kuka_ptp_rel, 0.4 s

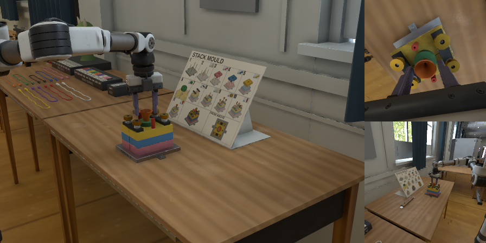R joints 62 104 -95 112 -79 80 134, 699 -46 141, 0 0 -100, 100 9 0, 51. Torso joints 654. Base. Camera 482 -1349 564, 24 91 -33, 97 -26 -2

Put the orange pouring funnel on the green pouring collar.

PTP_REL {A1 0.60, A2 2.33, A3 3.25, A4 -0.74, A5 3.41, A6 2.28, A7 -0.98}
GRIP(90.9)
